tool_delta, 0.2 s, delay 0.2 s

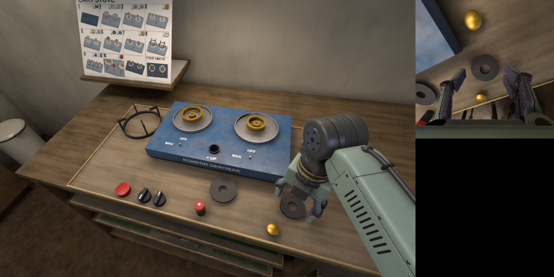R 184 500 222, 0 100 0, 75 1 -66, 77. Base. Camera 554, -6 74 67, 100 8 0

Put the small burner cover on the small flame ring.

R501500508500500501497 B500500500
